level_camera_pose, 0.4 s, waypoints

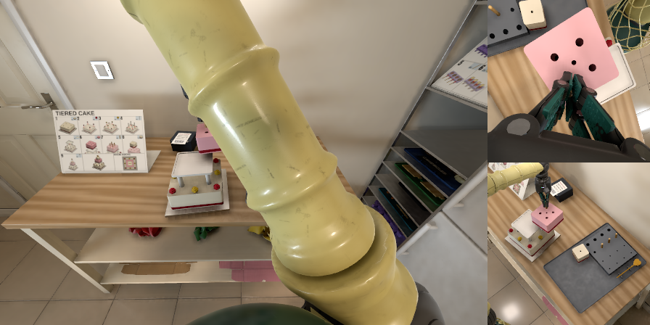R -159 318 692, 18 97 -15, -61 0 -79, 3. Base. Head -37 38. Camera 615, 0 62 78, 100 0 0
R460580423518597485439500421003 B500500500 E500500

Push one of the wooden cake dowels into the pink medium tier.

R447581407518597485437500423000 E501500
